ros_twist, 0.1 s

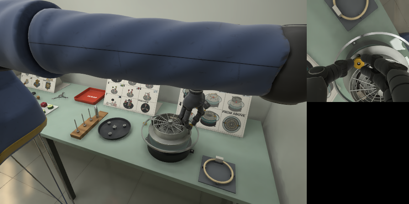R 537 -624 187, -1 0 -100, -77 64 1, 13, tips 0 -20 176, 15 15 177, -15 17 177. Base. Camera -155 -699 725, 79 31 -53, 37 -93 0

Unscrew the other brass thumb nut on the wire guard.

twist: {linear: {x: 0.006, y: 0.004, z: -0.002}, angular: {x: 0.06, y: -0.04, z: 1.74}}
gripper: {position: 0.000}
thumb: {thumb_x: 0.000, thumb_y: 0.000, thumb_z: 0.000}
index: {index_x: 0.000, index_y: 0.000, index_z: 0.000}
middle: {middle_x: 0.000, middle_y: 0.000, middle_z: 0.000}
cmd_vel: {linear: {x: 0.000, y: 0.000}, angular: {z: 0.00}}
